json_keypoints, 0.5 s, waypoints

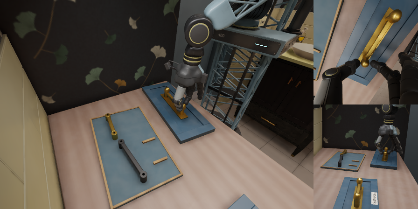R 615 71 76, 0 0 -100, -99 -16 0, 27, tips 0 -28 176, 30 99 175, 0 23 178, -30 96 176. Base. Camera 1058 355 461, -56 -55 -61, -73 68 5
{"arm": {"points": [614.9, 71.3, 196.4, 638.4, 75.2, 76.5, 591.6, 67.5, 76.4], "thumb": [0.0, -27.8, 175.9], "index": [30.3, 99.2, 175.0], "middle": [0.0, 22.9, 178.0], "ring": [-30.3, 96.4, 176.1]}, "base": [0.0, 0.0, 0.000]}

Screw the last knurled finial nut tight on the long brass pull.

{"arm": {"points": [615.2, 71.2, 196.7, 628.2, 93.6, 76.7, 602.4, 48.7, 76.7], "thumb": [0.0, -29.8, 175.8], "index": [30.3, 119.9, 160.4], "middle": [0.0, 26.1, 178.0], "ring": [-30.3, 122.4, 159.3]}, "base": [0.2, 0.0, 0.000]}
